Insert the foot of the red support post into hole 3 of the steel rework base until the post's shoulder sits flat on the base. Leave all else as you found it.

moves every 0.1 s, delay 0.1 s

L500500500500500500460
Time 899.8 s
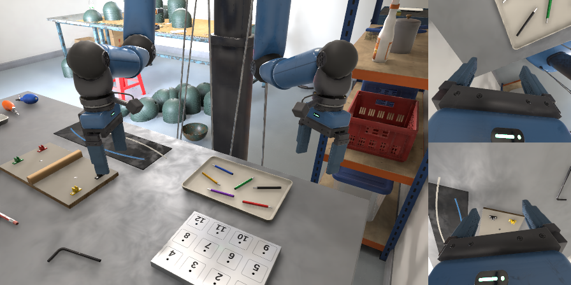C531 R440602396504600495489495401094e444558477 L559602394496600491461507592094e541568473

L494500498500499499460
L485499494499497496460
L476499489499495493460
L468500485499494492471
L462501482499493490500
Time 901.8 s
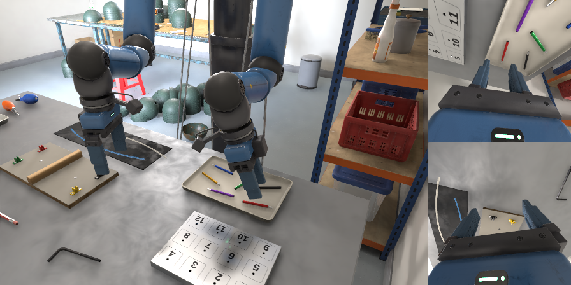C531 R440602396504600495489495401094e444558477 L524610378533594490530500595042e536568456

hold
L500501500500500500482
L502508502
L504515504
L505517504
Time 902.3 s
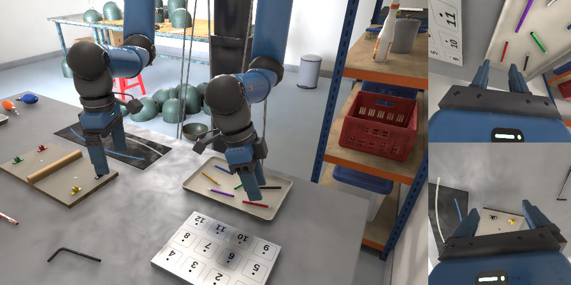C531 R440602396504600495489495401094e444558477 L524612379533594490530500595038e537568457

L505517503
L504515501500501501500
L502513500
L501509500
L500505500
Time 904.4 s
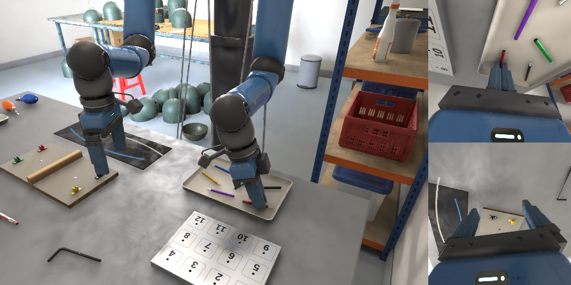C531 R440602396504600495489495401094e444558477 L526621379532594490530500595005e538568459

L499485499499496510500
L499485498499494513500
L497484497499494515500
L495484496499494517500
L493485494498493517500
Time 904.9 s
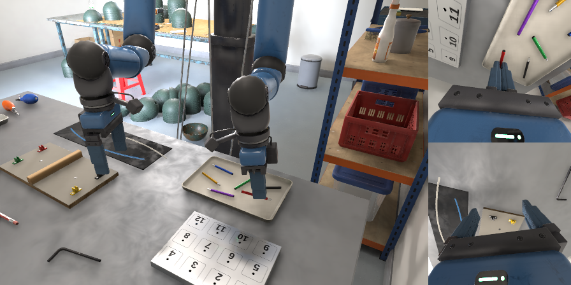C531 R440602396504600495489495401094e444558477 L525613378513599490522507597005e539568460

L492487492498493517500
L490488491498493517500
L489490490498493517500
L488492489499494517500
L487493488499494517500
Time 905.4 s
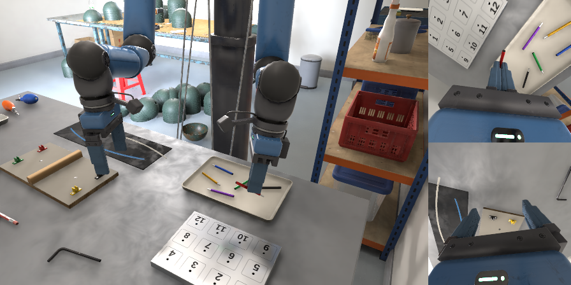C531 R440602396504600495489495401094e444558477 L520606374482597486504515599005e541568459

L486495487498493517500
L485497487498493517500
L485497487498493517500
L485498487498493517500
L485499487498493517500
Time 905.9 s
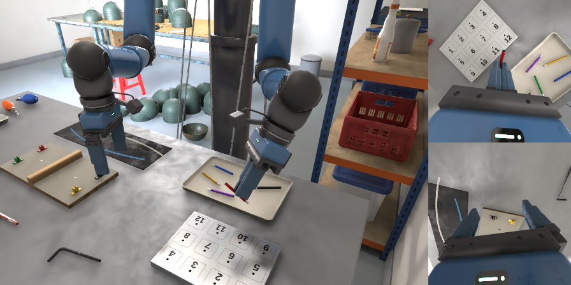C531 R440602396504600495489495401094e444558477 L512604367454586479486516598005e542568458

L485499487498494518500
L485500487498494517500
L485501487498493517500
L485502487498493517500
L485503488498493517500
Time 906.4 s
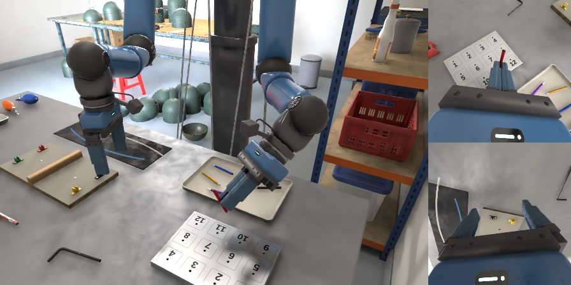C531 R440602396504600495489495401094e444558477 L503604359431566469469512594005e542568457

L485504488498493516500
L486506489498494515500
L488506490498495513500
L491506492499496511500
L493505494499497508500
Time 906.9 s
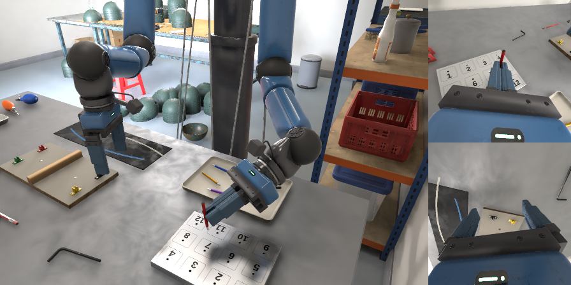C531 R440602396504600495489495401094e444558477 L496607353419542459456503590005e542568455

L494504495499497505500
L496502497
L499500500500500501500
L500500501
hold
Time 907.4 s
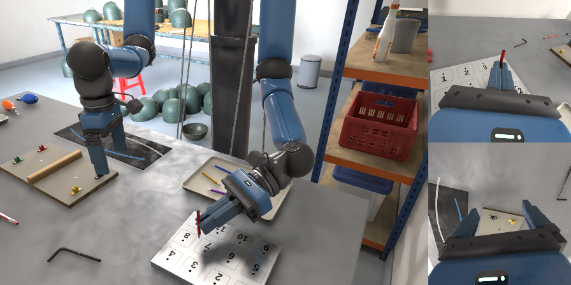C531 R440602396504600495489495401094e444558477 L493608350417534455452500588005e542567454

L500500499
L498500492
L496501484
L495503479
L494504478
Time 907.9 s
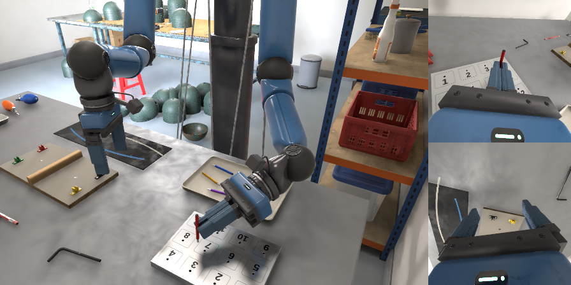C531 R440602396504600495489495401094e444558477 L492609347417534455453500588005e542567450

L495503480
L496503484
L498505489
L499505493
L499503496
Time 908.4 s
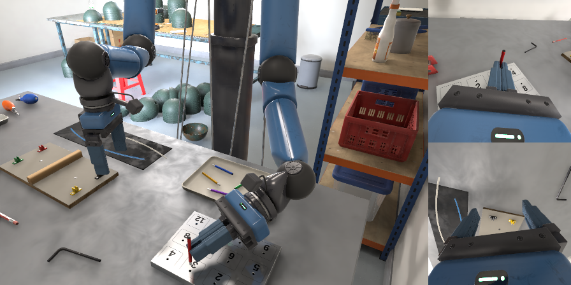C531 R440602396504600495489495401094e444558477 L489611337417534456453500588005e541563438

L500501499
hold
hold
L500501500
L500502500
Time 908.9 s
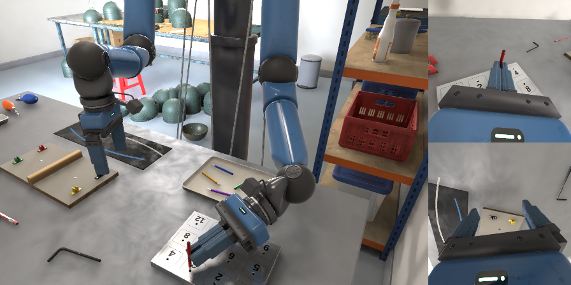C531 R440602396504600495489495401094e444558477 L489612336417534455453500588005e541563436

L500501500
L500501500
hold
hold
L500501501
hold
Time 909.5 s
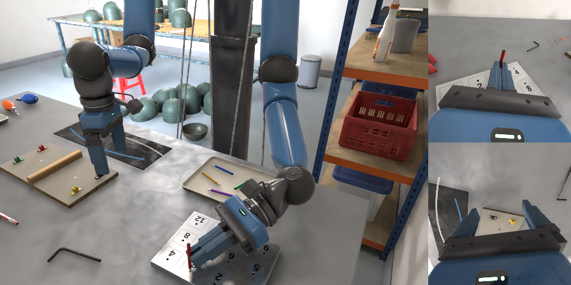C531 R440602396504600495489495401094e444558477 L489613336417534455453500588005e541562436

L500501500
L500502500
hold
hold
hold
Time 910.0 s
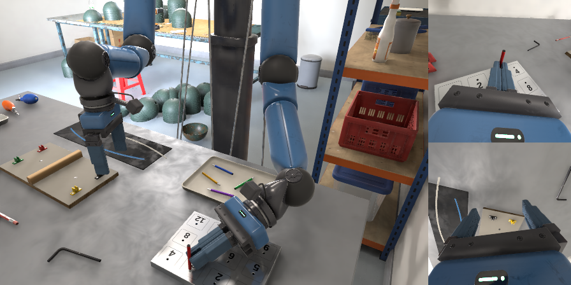C531 R440602396504600495489495401094e444558477 L489614336417534455453500588005e541562435

L500501500
L500503500
L500503500
L500503500
L500503500
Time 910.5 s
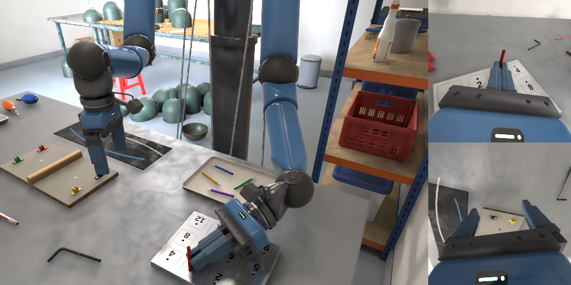C531 R440602396504600495489495401094e444558477 L489615336417534456453500588005e541562435

L500502500
L500502500
L500503500500500500500
hold
hold
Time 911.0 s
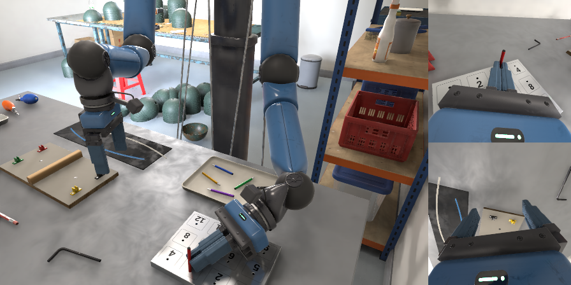C531 R440602396504600495489495401094e444558477 L489616336417533455453500588005e541562434

L500502500500500499511
L500501500
L500500500
L501500501501500500540
L506497504500500500540
L513493507500500500540
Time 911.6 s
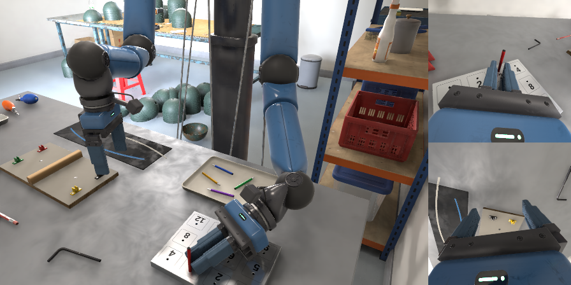C531 R440602396504600495489495401094e444558477 L489616336417534456453500588023e541562434

R500499501 L518488510500500500533
L520483512
L520480511
L518479510
L514480508
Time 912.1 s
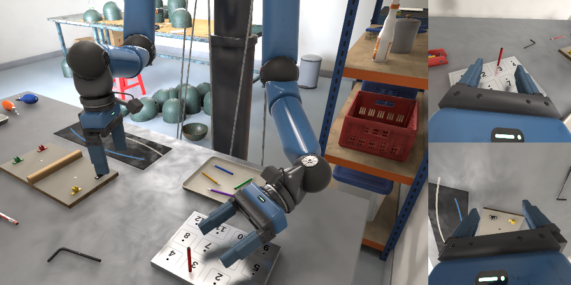C531 R440602396504600495489495401094e444558477 L499608341417534455453500588070e543565444

L512483507
L510487505
L507490504
L503494502
L501498501
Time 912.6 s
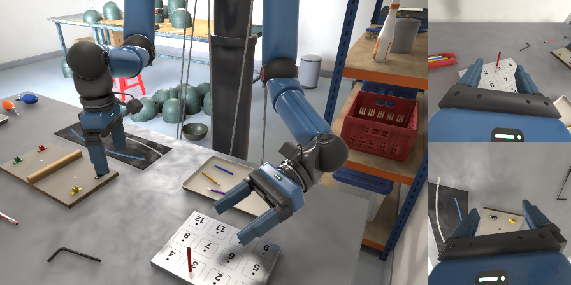C531 R440602396504600495489495401094e444558477 L505600344417534455453500588070e544566449

hold
hold
hold
hold
hold
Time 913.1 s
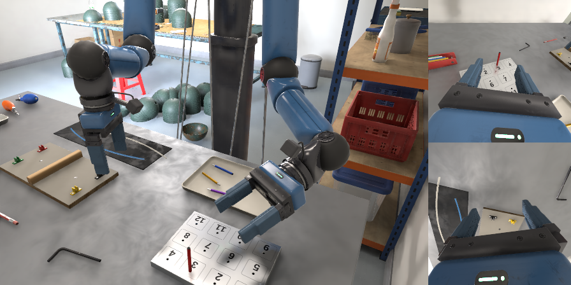C531 R440602396504600495489495401094e444558477 L506600345417534455453500588070e544566449

hold
hold
hold
hold
hold
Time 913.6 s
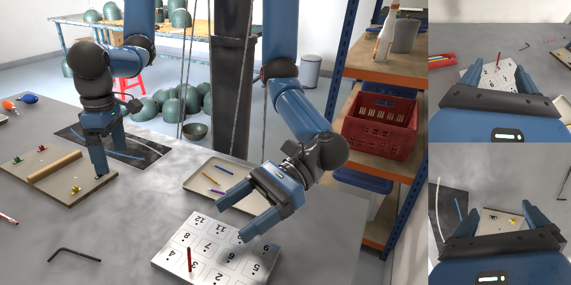C531 R440602396504600495489495401094e444558477 L506600345417534455453500588070e544566449

done
